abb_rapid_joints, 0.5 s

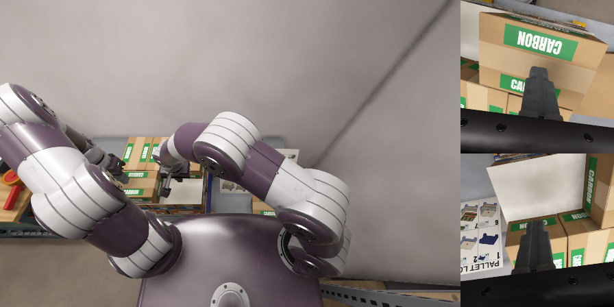R joints -58 26 36 79 -7 31 62, 311 195 427, 13 9 -99, -4 100 9, 0. L joints 45 24 27 103 9 35 -52, 308 409 418, -4 -17 -99, -3 99 -17, 0. Torso joints 926. Base. Head 0 58. Camera 11 4 1087, 53 0 -85, 0 -100 0
T_ROB_R: MoveAbsJ [-58.5,26.0,35.7,79.3,-6.7,30.8,62.3], vmax, fine, tool0;
T_ROB_R: g_MoveTo 0.0;
T_ROB_L: MoveAbsJ [45.1,23.8,27.2,102.7,9.4,34.9,-51.5], vmax, fine, tool0;
T_ROB_L: g_MoveTo 0.0;
Set_torso [925.5];
Set_base [0.0,0.0,0.0];
Set_head [0.0,58.1];

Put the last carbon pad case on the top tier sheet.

T_ROB_R: MoveAbsJ [-43.0,16.7,40.3,93.1,6.3,32.2,37.0], vmax, fine, tool0;
T_ROB_L: MoveAbsJ [28.9,20.0,31.2,111.1,17.7,33.2,-43.6], vmax, fine, tool0;
Set_base [0.1,0.0,0.0];
Set_head [-0.2,58.0];
